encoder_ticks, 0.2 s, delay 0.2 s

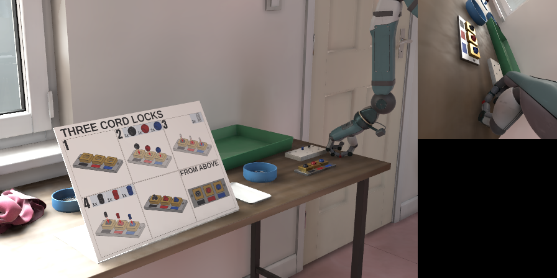R joints 15 46 138 -46 -24, 458 -109 0, 6 -27 -96, 100 6 4, 0, tips 17 36 106, 19 53 108, 6 44 71. Torso joints 605. Base. Camera 551 1752 563, 18 -95 -27, -98 -18 0
2224,2574,3615,1524,1778,0,17,36,106,19,53,108,6,44,71,605,0,0,2048

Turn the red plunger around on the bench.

2206,2614,3636,1389,1556,0,17,37,105,19,51,107,6,44,71,605,0,0,2048
